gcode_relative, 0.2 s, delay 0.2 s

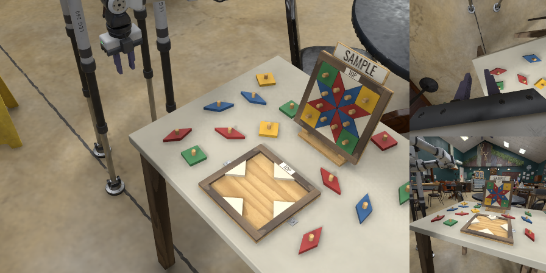R 550 -109 1040, 0 -1 -100, -16 99 -1, 30. Base. Camera 1708 -365 1921, -64 28 -71, 42 91 -2

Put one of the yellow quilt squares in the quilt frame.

G91 G1 X18.0 Y44.0 Z-8.0 A0.3 B-0.2 C2.0 S29.7
